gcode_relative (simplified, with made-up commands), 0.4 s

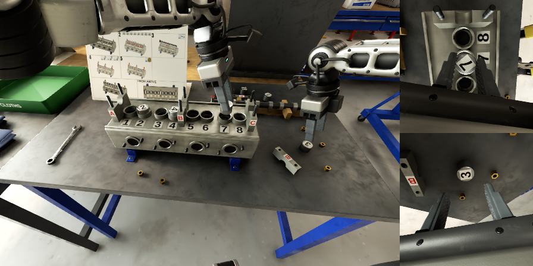R 402 -403 82, -28 -18 -94, 52 -85 0, 55. L 463 -141 175, -18 -30 -94, -87 50 0, 30. Base. Head -9 46. Camera 120 -13 432, 68 -11 -72, -16 -99 0

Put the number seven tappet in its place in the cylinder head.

T1 G91 G1 X-1.2 Y-4.0 Z-23.7 A-0.3 B0.7 C-1.1 S55.3
T2 G91 G1 X-0.3 Y-0.1 Z-2.8 A0.0 B0.0 C0.0 S20.6
